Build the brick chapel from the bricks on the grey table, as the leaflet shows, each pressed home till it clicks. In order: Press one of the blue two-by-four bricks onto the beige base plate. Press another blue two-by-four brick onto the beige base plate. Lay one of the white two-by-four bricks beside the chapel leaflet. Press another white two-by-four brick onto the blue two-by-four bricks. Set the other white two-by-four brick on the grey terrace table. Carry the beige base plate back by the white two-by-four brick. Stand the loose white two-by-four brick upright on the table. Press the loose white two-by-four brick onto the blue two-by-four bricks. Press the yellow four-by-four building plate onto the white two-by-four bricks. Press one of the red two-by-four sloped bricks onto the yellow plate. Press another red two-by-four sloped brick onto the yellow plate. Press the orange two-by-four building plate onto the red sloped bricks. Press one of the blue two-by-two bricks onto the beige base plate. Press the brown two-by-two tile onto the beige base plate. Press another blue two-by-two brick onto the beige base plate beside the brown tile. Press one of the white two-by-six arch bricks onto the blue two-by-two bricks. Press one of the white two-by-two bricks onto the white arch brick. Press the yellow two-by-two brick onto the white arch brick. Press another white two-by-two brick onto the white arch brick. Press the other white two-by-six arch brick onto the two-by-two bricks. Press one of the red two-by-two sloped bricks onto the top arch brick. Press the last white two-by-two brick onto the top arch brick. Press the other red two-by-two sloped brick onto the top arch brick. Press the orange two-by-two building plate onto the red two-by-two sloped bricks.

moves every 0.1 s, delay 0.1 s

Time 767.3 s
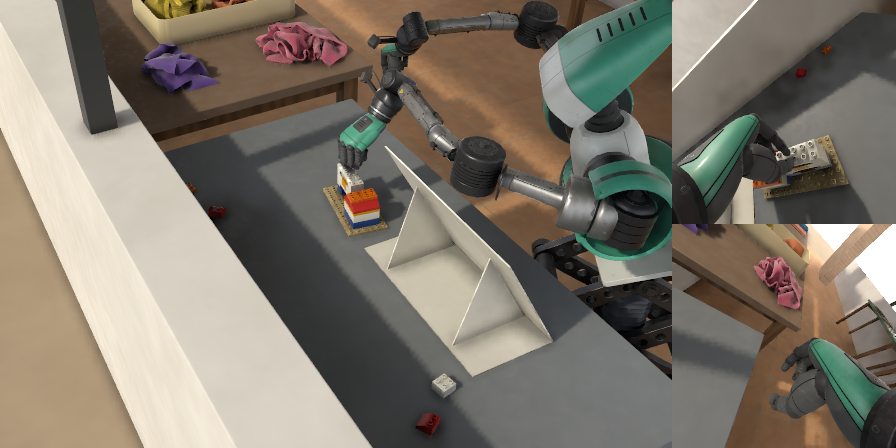C539 R540764725500600500468500595024t515520625i516574625m506543574r490540566l479539560e630724725 L514773639498600500585501553000t515462624i516444625m507457574r490460566l479461559e573728574

L500469500t500504500i500496500
L500465500t500510500i499491500
L501466500t500515500i499486500
L501475500t500516500i499484500
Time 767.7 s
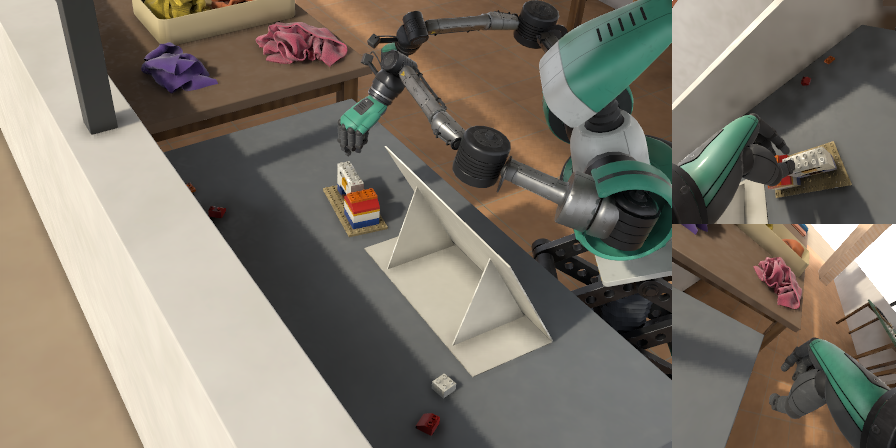C539 R540763725500600500468500595024t515520625i516574625m506543574r490540566l479539560e630724725 L514760639498600500585501553005t515468624i516438625m507457574r490460566l479461559e574723575

L500485499
Li500494500
L500499500
hold
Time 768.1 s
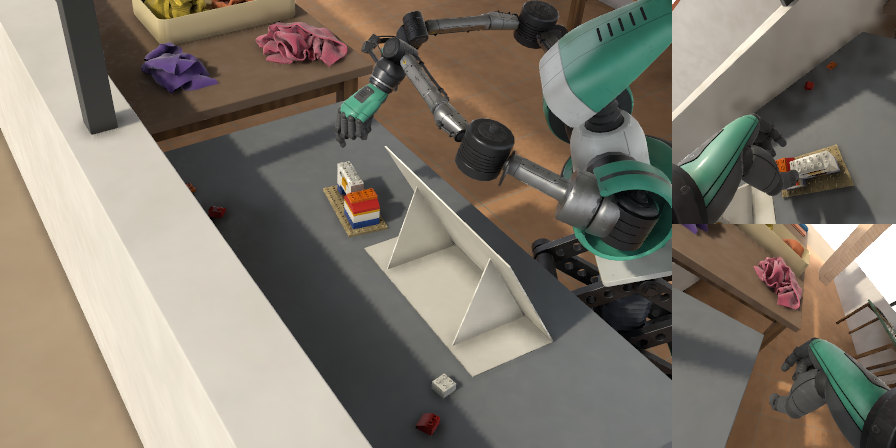C539 R540764725500600500468500595024t515520625i516574625m506543574r490540566l479539560e630724725 L514754638498600500585501553025t515481624i515425625m507457574r490460566l479461559e576720576

hold
B498500500
B491501500
B481501500
B478502500
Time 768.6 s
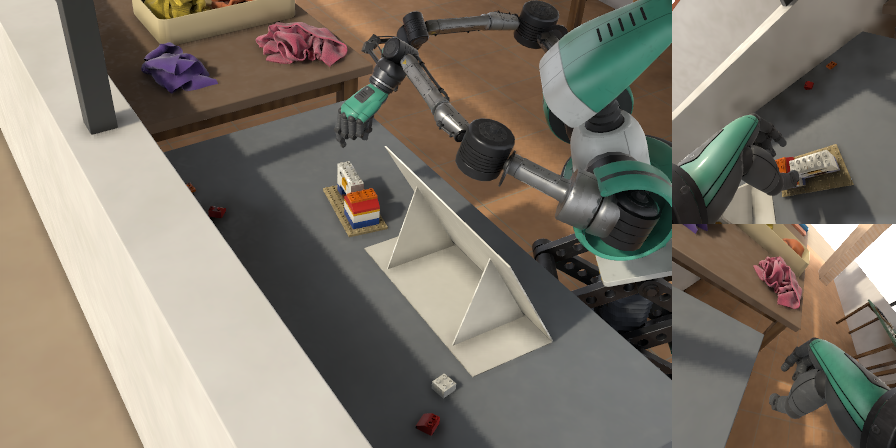C539 R540764725501600500468500595024t515520625i516574625m506543574r490540566l479539560e631724725 L514755638499600500585501553026t515482624i515425625m507457574r490460566l479461559e577720576

B486501500
hold
hold
hold
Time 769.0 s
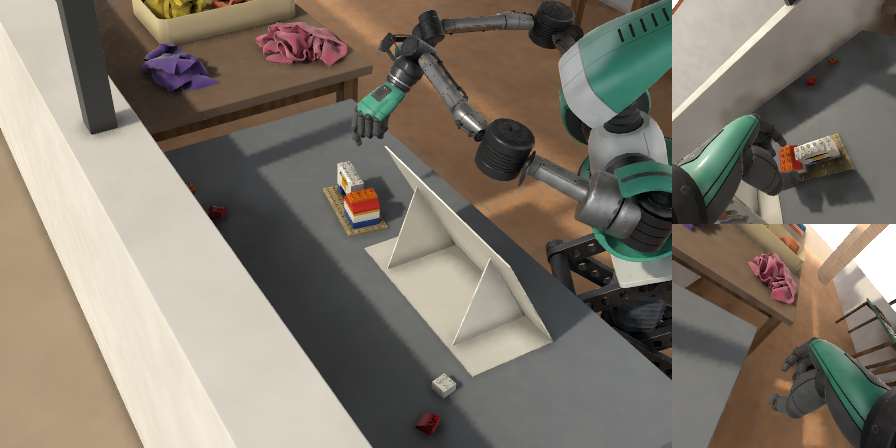C539 R548762724499600500468500595024t515520625i516574625m506543574r490540566l479539560e637724724 L523753637498600501585502553026t515482624i515425625m507457574r490460566l479461559e583719575

hold
R504497499
hold
hold
